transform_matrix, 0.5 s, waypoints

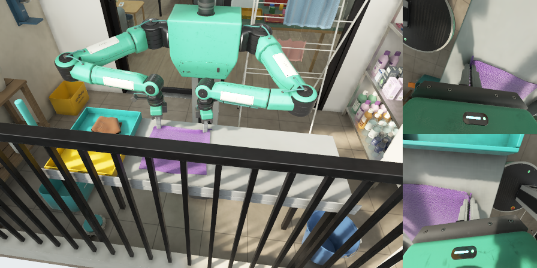R 409 -179 17, 9 2 -100, -97 -22 -9, 4. L 409 33 15, 9 2 -100, 96 26 9, 3. Base. Camera 1257 91 829, -71 -6 -71, -10 100 1
right matrix: 0.218 -0.972 0.090 0.409 -0.976 -0.217 0.021 -0.179 -0.001 -0.092 -0.996 0.017; gripper: 0.004
left matrix: -0.260 0.961 0.090 0.409 0.965 0.260 0.017 0.033 -0.007 0.091 -0.996 0.015; gripper: 0.003
base: 0.000 0.000 0.000

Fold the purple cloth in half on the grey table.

right matrix: 0.205 -0.979 -0.013 0.474 -0.979 -0.205 0.010 -0.176 -0.012 0.011 -1.000 0.076
left matrix: -0.249 0.968 -0.021 0.477 0.968 0.250 0.007 0.037 0.012 -0.019 -1.000 0.077; gripper: 0.004
base: 0.000 -0.001 0.000
